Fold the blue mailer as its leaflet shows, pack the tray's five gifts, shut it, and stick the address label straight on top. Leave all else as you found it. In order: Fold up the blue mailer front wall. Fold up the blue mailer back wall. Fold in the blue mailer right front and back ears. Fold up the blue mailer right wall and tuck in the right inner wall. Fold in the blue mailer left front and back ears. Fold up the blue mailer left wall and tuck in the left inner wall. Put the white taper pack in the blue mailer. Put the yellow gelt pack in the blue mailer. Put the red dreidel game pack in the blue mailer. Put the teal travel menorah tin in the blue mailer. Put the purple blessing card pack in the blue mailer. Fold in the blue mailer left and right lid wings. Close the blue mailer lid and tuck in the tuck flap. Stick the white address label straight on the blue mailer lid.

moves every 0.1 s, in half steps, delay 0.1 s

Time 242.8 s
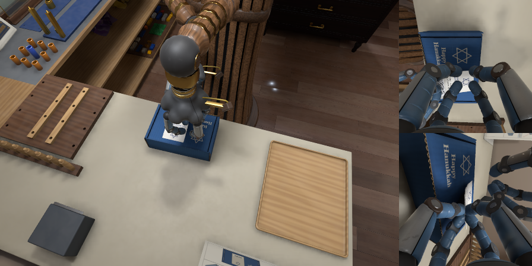C561 R479660360479550416423439483002t500488674i510500673m500510672r489499674e440596503 L486651338500600500551500414026t500523679i523500679m500477679r477500679e528592432

L436552517e476488503
L455538512e483490502
L484514505
L501500503
hold
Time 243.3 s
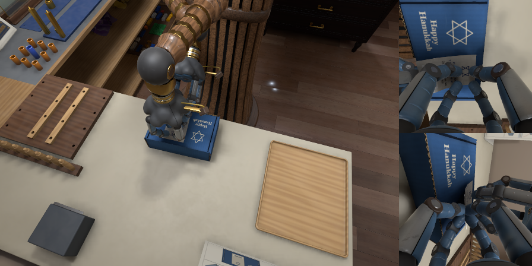C561 R479660360479550416423439483002t500488674i510500673m500510672r489499674e440596503 L474660340501600500551500414026t500523679i522500679m500477679r477500679e522589433

Rr513504492
hold
hold
R504500502 L503500499
hold
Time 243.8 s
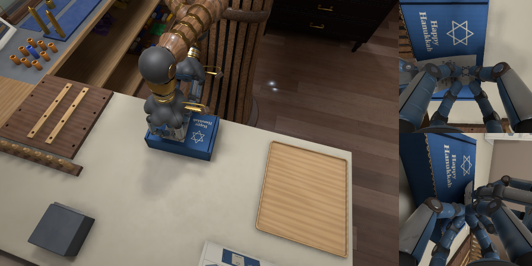C561 R479660360479550416423439483002t500488674i510500673m500510672r489500674e440596503 L474660340500600500551500414026t500523679i522500679m500477679r477500679e523590433

hold
R503498499 L504508502
L504520502
L504526502
L502524501
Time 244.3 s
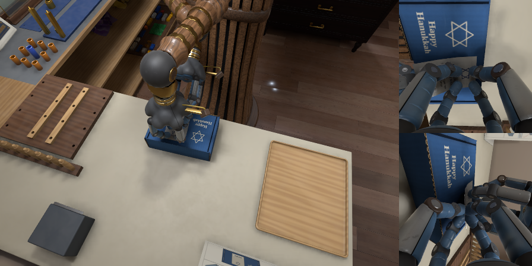C561 R479660359479550416423439483002t500488674i510500673m500510672r489500674e440596502 L475663340500600500551500414026t500523679i522500679m500477679r477500679e523590433

L502514501
Rt500508495i486500491m500487492r515505490
Rt500510493i483500488m500484489r518505487 Li501500500r499501501
Rt500512492i480500486m500481487r521504485 Lt500502501
Rt500510493i484500489m500484489r517503488 Li502500500r498501501
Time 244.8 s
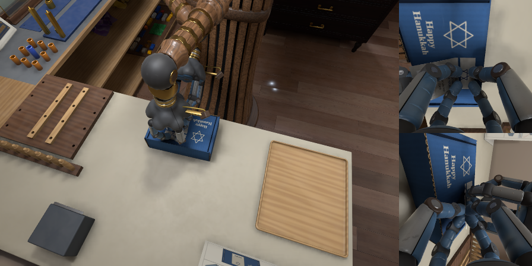C561 R479660359479550416423439483002t500488673i510500673m500510672r489500674e440596502 L475665340500600499551499414024t500521678i522500679m500478678r478499678e524590432

Rt500503498i494500497m500494497r506501497 L503510504502500501500m500499501
Rt500499500i501500500m500501500r499500500 Lt500503502i500500501r498501502
Rt500498500i502500500m500502500r498500500
Rt500498500i502500500m500502500r498501500 Lt500503502r497501502
R504498502t500497500i502500500m500502500r497501500 L504510502
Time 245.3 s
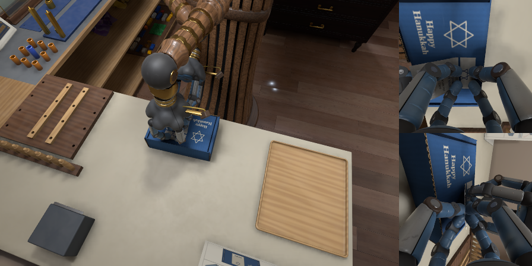C561 R479660359479550416423439483005t500487674i512499673m500512673r488499674e440596502 L475665340500600499551499414025t500522678i523500679m500478679r479500679e524590432

Rt500492501i507500501m500507501r491501501 Lt500503502
Rt500481504i516500504m500516504r479502504 Li500499500
Rt500474505i520500504m500520505r471503505 Lm500498500r496501502
Rt500470507i517500504m500517505r467505507 Lt500504502
Rt500471507i511501502m500511503r464509508 Lr495501502
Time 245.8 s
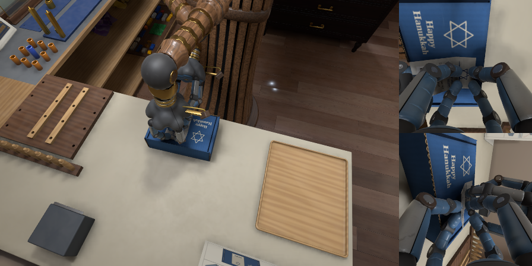C561 R479660359479550416423439483038t500470676i528499677m500528677r474497675e440596502 L474665340500600499551499414025t500521679i522500679m500477679r479500679e524590432

Rt500483503r487502503 Lt500505502m500499500
Rt500502499i497500499m500497499r501498500 Lm500501500
Rt500516496i484500494m500483493r518497495 Li501500500
Rt500526491i471500486m500471485r531497487 Lr495500502
R500502500498500499500t500528488i469500483m500468482r534498483 Lt500505503r495500502
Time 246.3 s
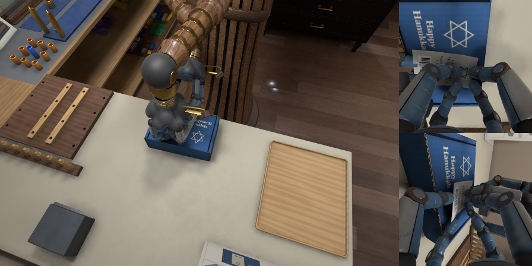C561 R480660360479550416423439483045t500462677i527500675m500526675r467501676e440596502 L474665340500600499551499414025t500522678i522500679m500477679r478501679e524590432

Rt500513494i486500492m500486492r516499492
Rt500502501i502500504m501503504r499498503 Lt500506503
Rt500496504i511502509m501511509r491497507 Lr496499502
Rt500494504i512502508m501512509r489497507
Rt500495503i509501505r491499505 Lt500507503
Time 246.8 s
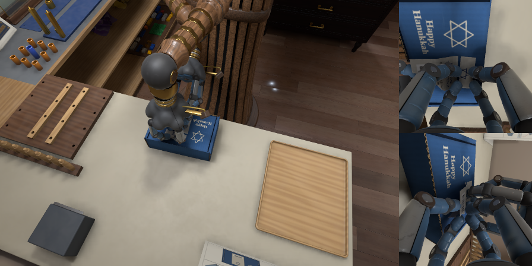C561 R479660360479550416423439483021t500475674i516499672m500515672r480501673e440596502 L474665340500600499551499414025t500521678i523500679m500477679r477501679e524590432

Ri505500503m500505503r495500503
R504498500t500495502i506500502m500506502r495500502 Lr496498502
Rt500492503i512500503m500512503r491500503 Lt500507503
Rt500490503i515500503m500516503r488500503 Lt500508503
Rt500490503i513500502m500514502r490500502
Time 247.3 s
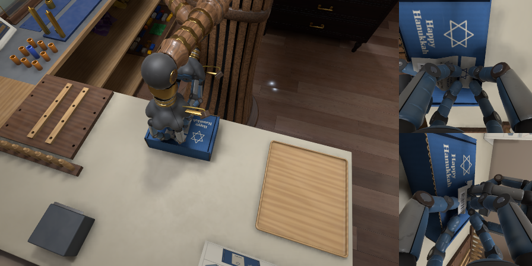C561 R479660360479550416423439483040t500468677i529500678m500528678r469500678e440596503 L474665340500600499551499414025t500522678i523500679m500477679r477500679e524590432

Rt500493502
Rt500494501i503500500r494499501
Rm500501500r494499501 Li499500500
Rr493499501 Lr496499503
Rr493498501
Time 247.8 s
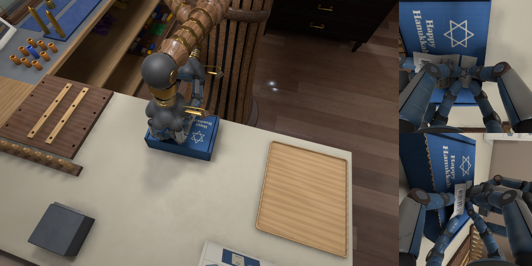C561 R479660360479550416423439483059t500460679i538500679m500539679r464501678e440596502 L474665340500600499551499414026t500523678i523500679m500477679r477499679e524590432

Rr492498501 Lt500507504
Rt500499500r492498502 Lr495500503
Rt500501500r492497502 Lr495500502
R503502504 Li501500500
R503498511
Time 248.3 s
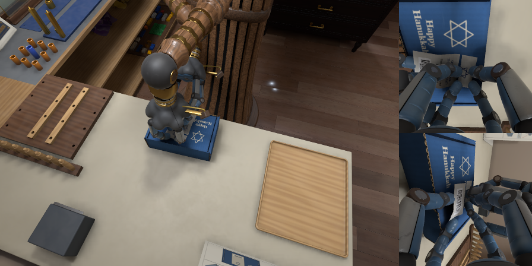C561 R480659359479550416423439483060t500460679i538500679m500539679r462501678e440596502 L474665340500600499551499414026t500523679i522500679m500477679r478499679e524590432

R505492521 Lr495501502
R506488526t500501500r494497502e484494512 Lr495501502
R511484529t500502499r500499501
R510482535r504501500
R505484537t500502499r506502499
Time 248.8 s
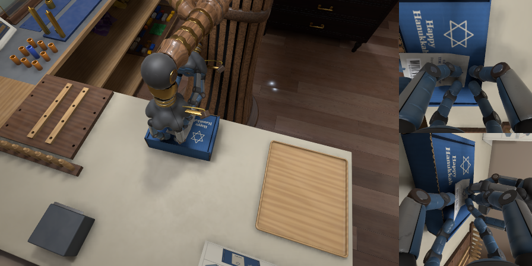C561 R481657365479550416423439483059t500460679i538500679m500539679r456498680e438595505 L474665340500600499551499414026t500523679i523500679m500477679r477499679e524590432

R502482530
R494482528503500499500 Lt500507502r496501501
R481478526504500500500r501500499
R467476527507500499500
R453472531511500497500e465474535 Lt500506503r497501502
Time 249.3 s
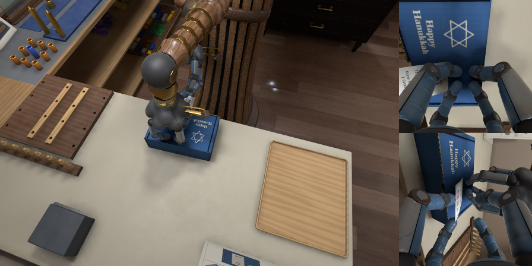C561 R478652374479552417422440481058t500462679i538500679m500539679r461500679e433591512 L474665340500600499551499414027t500524679i523500679m500477679r476500679e524590432

R442470532514500496500e458470539
R428468531515500497500e455466537 Lt500500501i497500498m500504498r502500499
R427468529515500497500e455466532 Lt500495498i492500496m500508496r508500496
R456480517510500499500e472480519
R488494505 Lt500501501i502500502m500497502r499500501
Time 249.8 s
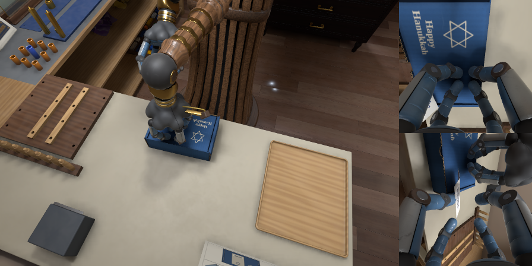C561 R460644382482564425420446473058t500462679i538500679m500539679r461500679e422582523 L475665340500600499552499414020t500521678i519500676m500482677r480500677e524590432

R502498501 Lm500494503
Li506500503
Lt500504502
Lt500504503i503500501m500497501
Lt500504503r497500502
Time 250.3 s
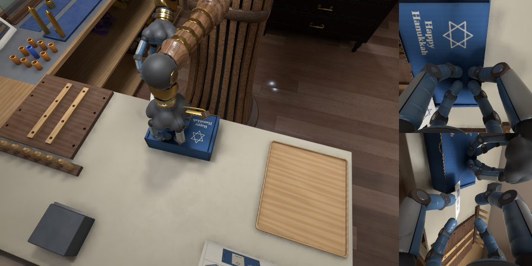C561 R460644383482564425420446473057t500462679i538500679m500539679r461500679e421582523 L475665340500600499551499414023t500521678i521500678m500479678r479500678e524590432

Lt500505503r496500502
hold
R502500501t500499500 Lm499500500r496499501
Lt500506502i499500500m500501500
R503498499 L504502502i499500500
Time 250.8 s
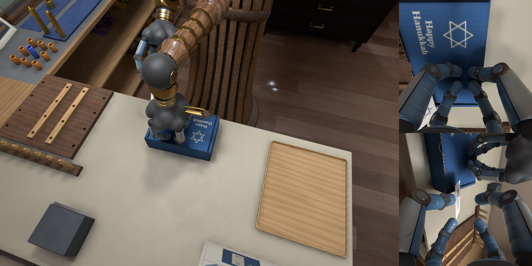C561 R460644383482564425420446473058t500461679i538500679m500539679r461500679e421582523 L475665340500600499551499414025t500521678i523500679m500477679r478500678e524590432

R505492498498502508500 L505482503i499500500r497499502
R508486493497502514500t500500501 L511462501t500505502i501500500e494496503
R513488489495502513500 L516454500t500499500i501500500r501500500e493496505
R519492483495502509500 L527458496t500497499r503501499
R526498469493500505500t500501500 L543462492t500496499
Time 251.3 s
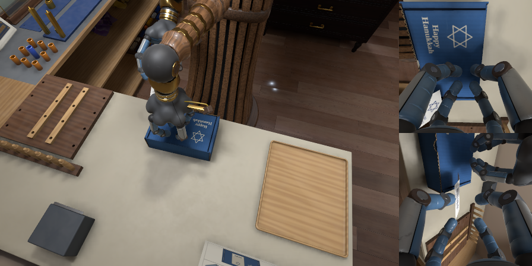C561 R461641380476560424425439476059t500461680i538500679m500539679r461500679e424584522 L477657340500600500551500414029t500526680i523500679m500478679r475499680e524590433

R535500453491498504500 L562466486t500497499
R541502442491500504500 L580470482e531512494
R542502439490500501500 L579476481e529510493
R536504447491498500500t500500499 L547488489e515506494
R528508454495498502500
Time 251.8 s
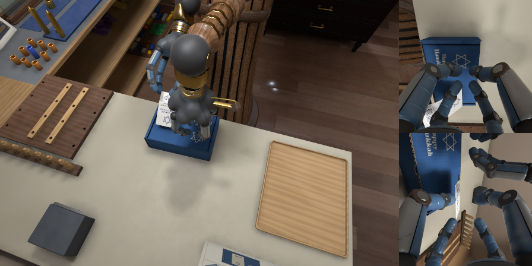C561 R470642365474553419427435481058t500461679i538500679m500539679r461500679e432591511 L494649335499600499551500414026t500523679i523500679m500478679r477500679e532593432

R522514460495500502500 L500500504
R518514467
R510508482
Ri505498501 Lm500496501
Ri507497502
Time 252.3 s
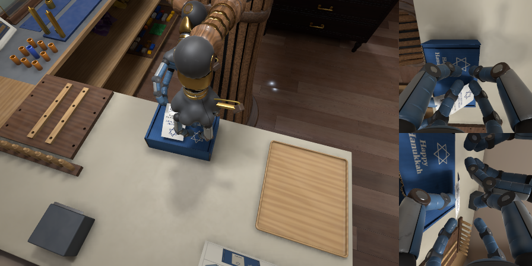C561 R474645357474550417427433483058t500461679i533502677m500539679r461500679e438595502 L495649335500600500552500414022t500523679i523500679m500482678r477500679e532594432

Ri508497502 Lm500494502
R504502500i510497503 L498498504m500493502
R504512500i511496503 L496498500m500492502
R504522502i511495503e498502492 L492500498m500492502
R505526503499500502500i511494503 L489502499m499492502
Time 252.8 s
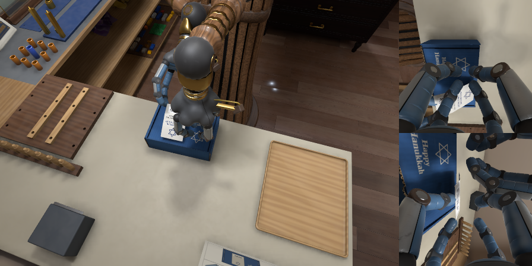C561 R474646357474550417427434483058t500461679i535503678m500539679r461500679e438595503 L495650335500600500551501414024t500523679i523500679m501480678r477500679e531593431

R506528506496500503500 L479504505
R507528508491498504500t500500501i510495503 L461510513m499493502
R505530512485498506500 L447518517
R504534518481500506500i504500501 L445522518m500498501e475488509
R507530517481498506500i502501500 L449528518m500499501e477490508
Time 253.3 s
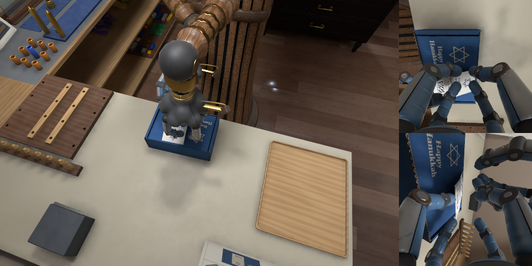C561 R475654359474541413429430489058t500461679i545496681m500539679r461500679e437595503 L485653336500600501551500414030t500523679i523500679m500473680r477500679e528592431

R506516510489498503500i496503499 L464536517m500503500e488494505
Ri494503498 L481536510m500505499e496498503
R504500502t500500499i494503498 L493520505
hold
hold
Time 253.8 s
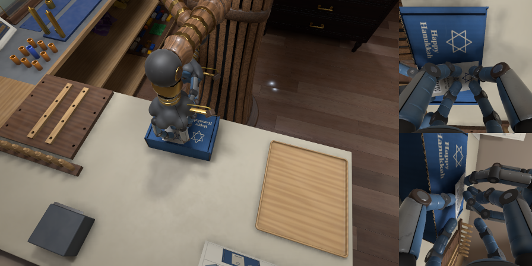C561 R476657360474534410431428493058t500461679i540500679m500539679r461500679e437595502 L478661339500600500551500414027t500523679i523500679m500476680r477500679e524590432

Ri499500500
L502500501
L502506501
L502514501
L502518501
L504520502
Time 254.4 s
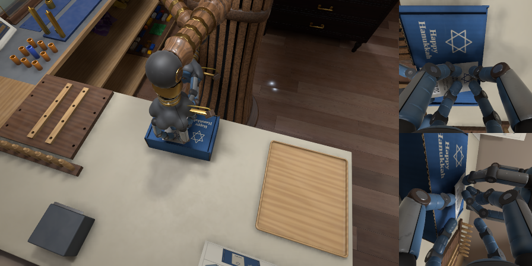C561 R476657361474534410431428493058t500461679i539500679m500539679r461500679e437595502 L478662339500600500551500414026t500523679i523500679m500477679r477500679e525591432

L504520502
L504520500
Rt500501500 L504522502t500501500
L504522502m501498501
Lt500502501r498501501
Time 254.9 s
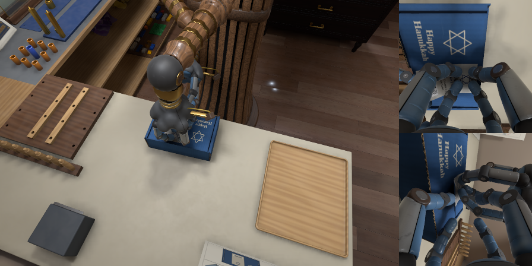C561 R475657361473534410431428493059t500460679i539500679m500539679r461500679e438595502 L478665339500600499552499414023t500521678i522500678m500479678r478500678e525591432

Lm500497501
Rt500502499 Lt500503502
Lm500496502r496501502
R502496505 Lt500504503i502500502
R502494508t500502499 Lt500505503
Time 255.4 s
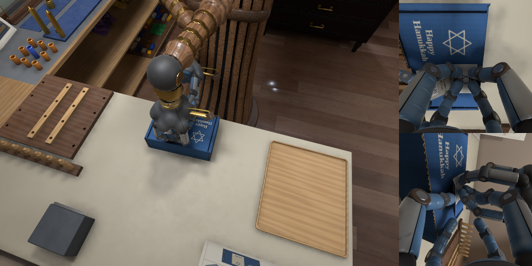C561 R476658361473534410431428493059t500460679i539500679m500539679r461500679e438595502 L478665339500600499552499414023t500521677i522500678m500479678r479499678e525591432

R504494509t500503499 Lr495501502
R505494512t500504499 Lt500506503m500495503r495501503
R506492515 Li504499503
R507492515t500506498 Lt500507503r495501503
R509492516500498500500t500507497 Lt500507504i505499503m500494503r494502503
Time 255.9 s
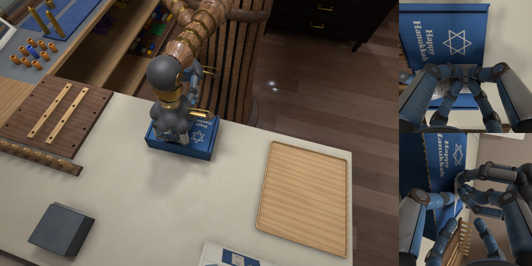C561 R475657362473534410431428494061t500458681i539500679m500539679r461500679e437595503 L478665339500600499552500414022t500521678i521500678m500479678r479500678e525591432

R509492516t500508496 Lt500508504
R506494515t500502499 Li506499503m500494503r493502503
Rt500498501 Lm500494503
Rt500497501 Lt500509504i507499503r493501504
Lr492501504
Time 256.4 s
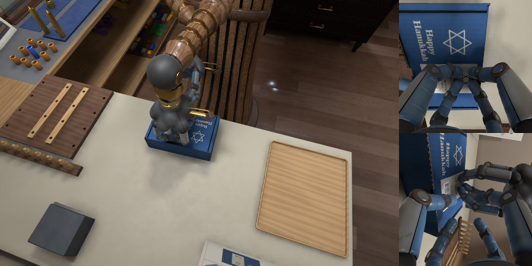C561 R477655365473534410431428494056t500463678i539500679m500539679r461500679e436594505 L478665339500600499551499414023t500521678i520501678m500478678r479500678e525591432

Rt500499500 Li508499503
Lt500510505m500493504
R501500498 Li508498503r491501504
Li508498503
Lt500510505
Lt500511505m500492503
Li507499503r491500504
hold
R502490508504500500500 L505514503t500512505m500491503r490500504
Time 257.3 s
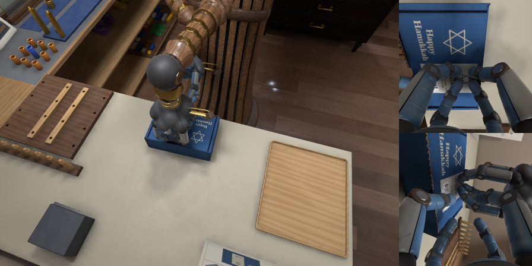C561 R476655364473534410431428493057t500462679i539500679m500539679r461500679e436594505 L478665339500600499551499414024t500521678i523500679m500478679r478501679e525591432

R501476523510500499500 L505500503m500492503
R495466534514502496500 L505488503t500515504i509499502m500490502r487499503e494498503
R488464539516502495500 L503482506t500510502i501500500m500500499r494499502
R476464544518502492500e469474540 L499480518t500505499i500501498m500500498r498499499
R458466548520502488500e459468546 L498482529t500496497i498501498m500502498r504500497
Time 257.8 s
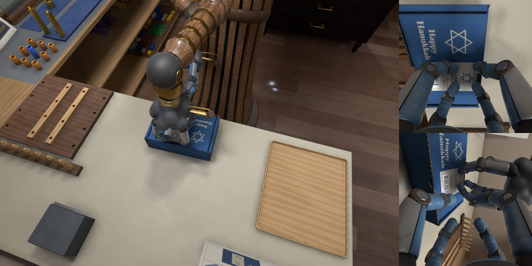C561 R475650371474544414429431487057t500462679i539500679m500539679r461500679e433591512 L478663339500600500551500414047t500535683i531499681m500469681r467500682e525591433

R440468552524500486500e452460551 L495492534t500496497i502501498m500498499r501500497
R426470553525500484500e442452552 L496500532t500500497i506500499m500494499r497500498
R442476539518500487500e453462536 L499504522
R475490516e481484515 L501502510i504500500m500496500
R497498501502500501500e499500502 L504500502t500501500
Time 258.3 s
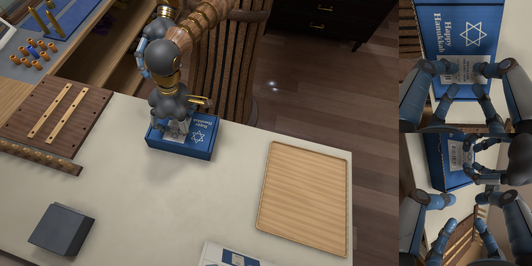C561 R459642384481564425420446474057t500462679i539500679m500539679r461500679e419580525 L476661347500600499551499414048t500534679i533500679m500467679r467500679e529593437

hold
hold
hold
hold
hold
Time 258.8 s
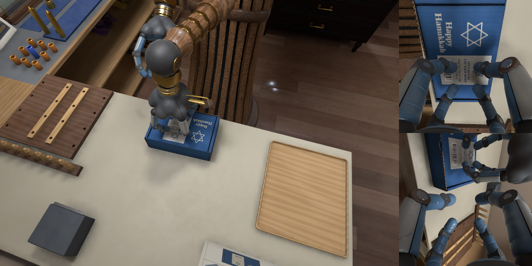C561 R459642384481564426420446473057t500462679i539500679m500539679r461500679e419580525 L477661347500600500551500414050t500535679i535500679m500465679r465500679e529593437

R503500504 L501500503
R503500504
hold
hold
L504518502
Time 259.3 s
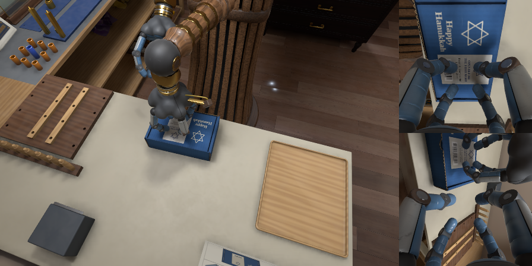C561 R459642385481564426420446473057t500462679i539500679m500539679r461500679e419580525 L476661347500600500551500414050t500535679i535500679m500465679r465500679e529593437

L504534502
L504530502
L504516505
L504508509t500501501
L506498510r499500501
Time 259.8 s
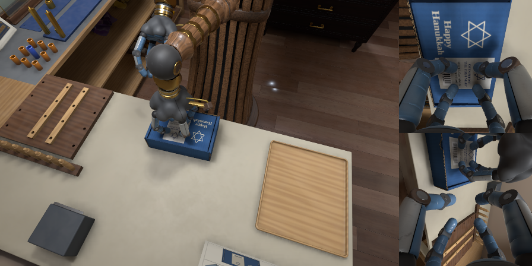C561 R459642385481564426421446473057t500462679i539500679m500539679r461500679e419580525 L476665348500600499551499414049t500534678i534500679m500466679r466500678e531593437

L506488515e502500508
L507480520e505500512
L507484524
L509496525
L507506517
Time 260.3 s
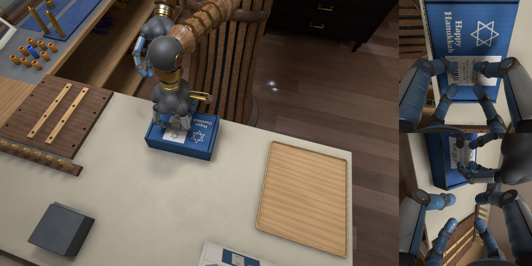C561 R459642385481564426420446473057t500462679i539500679m500539679r461500679e419580525 L478662352500600499551500414050t500535679i535500679m500465679r465500679e535595439

L505514507
L503522504
L501526503
L503520504
hold
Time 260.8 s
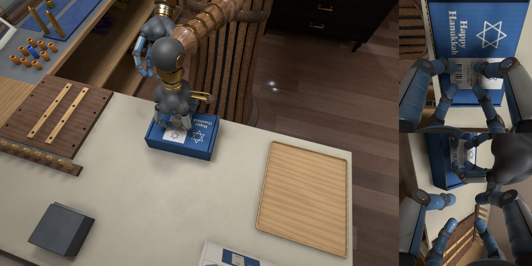C561 R459642385481564426420446473057t500462679i539500679m500539679r461500679e419580525 L478665354500600499552499414049t500534678i534500679m500465679r466500678e538596440

hold
Lr499500501
Lt500501501
hold
R503498499 Lr498500501
R504498497 Lt500501502
hold
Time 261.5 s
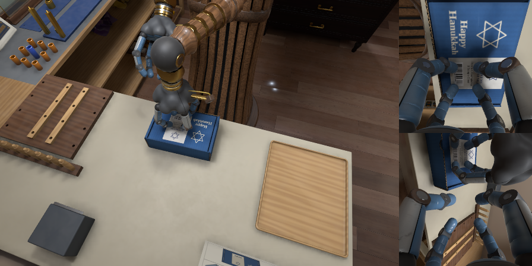C561 R459642385481564425420446473057t500462679i539500679m500539679r461500679e419580525 L478665354500600498552498414049t500534678i534500679m500466679r466500678e538596440

Lr498500502
Lt500502502i501499501
hold
L504502502t500504502i502500500m500497501r495500502
R500498500501500498500 L504474502t500505502e485496503
L504452502t500506501i503500500m500497500r494500501e481494506
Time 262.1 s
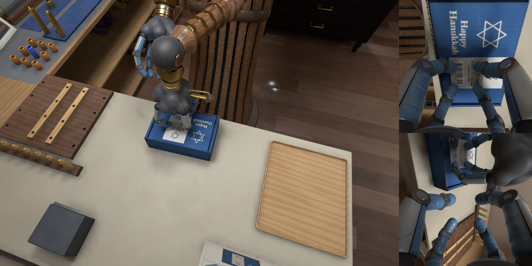C561 R459642385481564426420446473057t500462679i539500679m500539679r461500679e419580525 L478664354500600499551499414052t500536680i536500679m500464679r464500680e538596440

R504498502 L503446504t500502499r498500499e484492505
L505456503i503500500m500498500r499500499
L511470501m500498500r500500499
L516480500t500502499i503500500m500497500r498500499
L522484498
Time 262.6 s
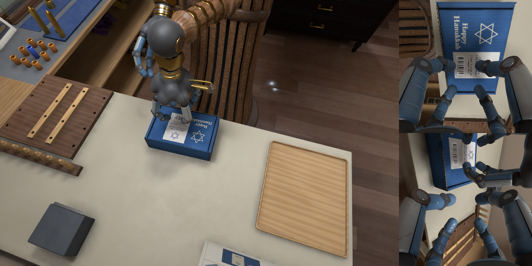C561 R459642385482564426420446473057t500462679i539500679m500539679r461500679e419580525 L479653354500600500551500414058t500539679i539500679m500461679r461500679e536595441

L530486498t500503500i503500500m500497500r497500500
L539486499t500502500e524508497
L547486498t500503500i503500500m500497500r497500500e531510497
L552488497e541512493
L552492497t500503500i503500500m500497500r497500500e560514478
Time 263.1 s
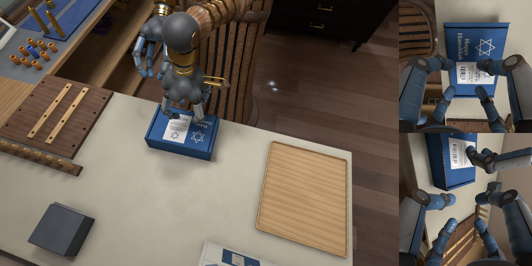C561 R459642385482565426420446473057t500462679i539500679m500539679r461500679e419580525 L489649353500600499551500414066t500543679i543500679m500457679r457500679e543597440

L542494498e580516457
L536496497e598514437
L533496498r499500500e601508432
L538496498t500502500i502500500m500498500r498500500e592500441
L553496499e593496451
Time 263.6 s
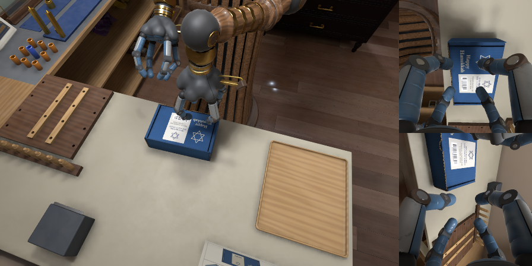C561 R459642384482565426420446473057t500462679i539500679m500539679r461500679e419580525 L499647351500600499551499414071t500545679i545500679m500455679r455500679e567601427

L572496498e594492469
L586496497t500502500i502500500m500498500r498500500e595488481
L594496494
L598498492t500502500i503500500m500497500r497500500
L597500494
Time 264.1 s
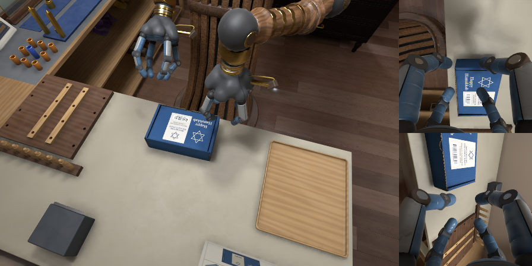C561 R459642385482565426420446473057t500462679i539500679m500539679r461500679e419580525 L520646350500600499551499414077t500548679i548500679m500452679r452500679e595598417

L563500498t500501500
L522500501
hold
hold
hold
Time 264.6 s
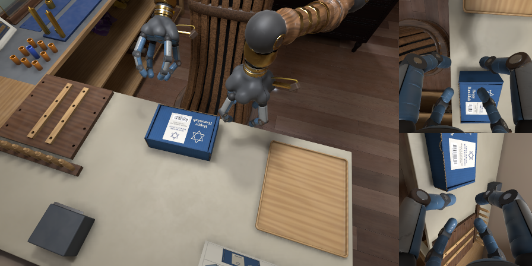C561 R459642384482565426420446473057t500462679i539500679m500539679r461500679e419580525 L531646349500600500551500414080t500549679i550500679m500450679r450500679e607595417

hold
hold
R500498504
hold
hold
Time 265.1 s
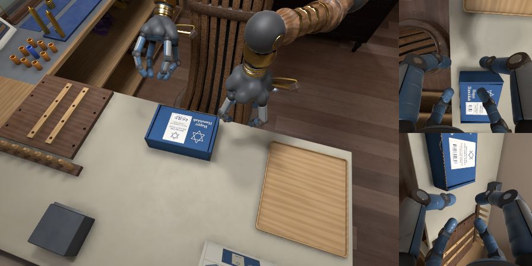C561 R459642385482565426420446473057t500462679i539500679m500539679r461500679e419580525 L531646349500600500551500414080t500549679i550500679m500450679r450500679e607595417

hold
R502500501
hold
hold
hold
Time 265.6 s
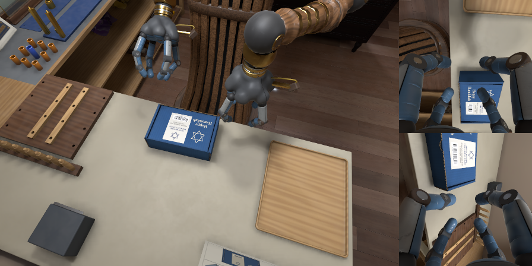C561 R459642385482565426420446473057t500462679i539500679m500539679r461500679e419580525 L531646349500600500551500414080t500549679i550500679m500450679r450500679e607595417

hold
hold
